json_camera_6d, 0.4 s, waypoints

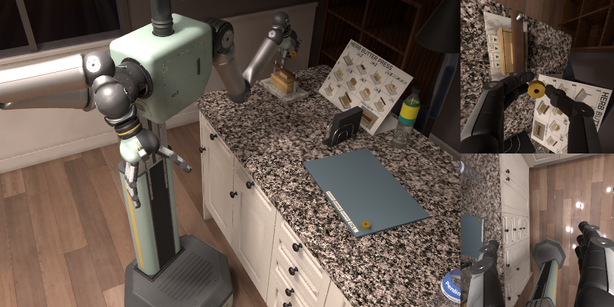R -172 72 1075, 38 82 43, -84 51 -22, 126, tips 0 -75 145, 23 74 147, 0 74 147, -23 74 147. L 297 -478 2078, 35 40 85, 75 -66 0, 24, tips 0 20 144, 23 -14 145, 0 -21 147, -23 -87 141. Base. Camera 1187, 1 -77 -63
{"right": {"position": [-0.172, 0.072, 1.075], "rotation": [0.395, 0.280, -0.875, -0.836, 0.505, -0.216], "gripper": 0.126, "thumb": [0.000, -0.075, 0.145], "index": [0.023, 0.074, 0.147], "middle": [0.000, 0.074, 0.147], "ring": [-0.023, 0.074, 0.147]}, "left": {"position": [0.297, -0.478, 2.078], "rotation": [-0.560, -0.636, 0.531, 0.751, -0.661, -0.001], "gripper": 0.024, "thumb": [0.000, 0.020, 0.144], "index": [0.023, -0.014, 0.145], "middle": [0.000, -0.021, 0.147], "ring": [-0.023, -0.087, 0.141]}, "base": [0.000, 0.000, 0.000]}

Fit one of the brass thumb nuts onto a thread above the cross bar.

{"right": {"position": [-0.173, 0.066, 1.078], "rotation": [0.395, 0.275, -0.876, -0.835, 0.505, -0.218], "gripper": 0.126, "thumb": [0.000, -0.075, 0.145], "index": [0.023, 0.074, 0.147], "middle": [0.000, 0.074, 0.147], "ring": [-0.023, 0.074, 0.147]}, "left": {"position": [0.296, -0.480, 2.084], "rotation": [-0.559, -0.635, 0.533, 0.753, -0.658, 0.006], "gripper": 0.009, "thumb": [0.000, 0.015, 0.143], "index": [0.023, -0.014, 0.145], "middle": [0.000, -0.011, 0.144], "ring": [-0.023, -0.087, 0.141]}, "base": [0.000, 0.000, 0.000]}
